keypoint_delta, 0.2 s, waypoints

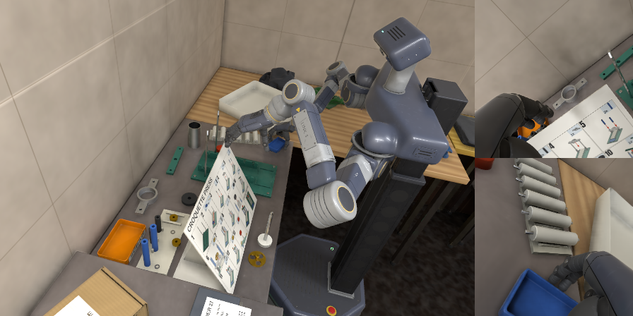R 294 924 1265, 0 100 0, -78 0 62, 71, tips 15 4 124, 24 90 126, 6 89 125, -10 40 66, -22 39 59. L 96 602 807, 0 100 0, 97 0 -23, 96, tips 15 12 123, 21 -106 124, 4 -106 125, -13 -107 122, -28 -104 102. Base. Camera 1744, 7 63 77, 99 -10 0

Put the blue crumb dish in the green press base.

R499500500497501502504501496t500500500m500500500r500500500l500500500 L500500500
